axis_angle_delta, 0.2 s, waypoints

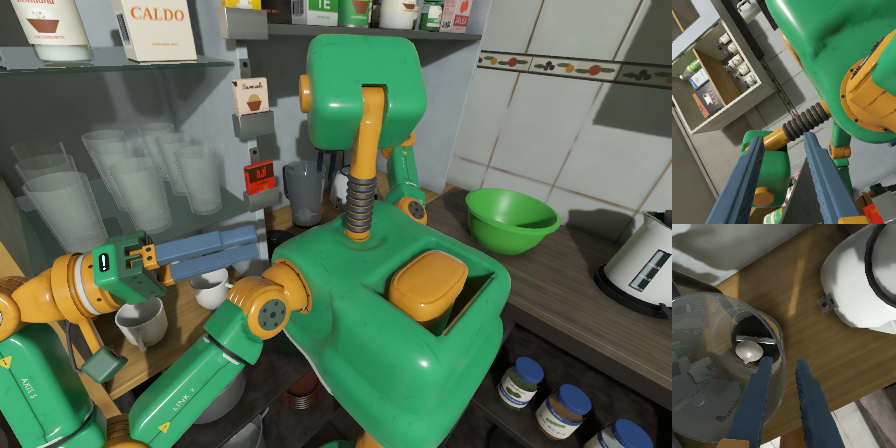R 420 -271 160, 14 -1 -99, -57 -82 -7, 24. L 65 190 330, -35 -94 6, 45 -22 -87, 40. Camera -206 322 549, 58 -61 -55, -70 -71 4

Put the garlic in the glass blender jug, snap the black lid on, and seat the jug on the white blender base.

right position: -0.1 0.0 0.0; rotation: 0.29 0.94 -0.19 0.1
left position: 0.1 0.0 0.0; rotation: 0.10 0.12 0.99 1.2
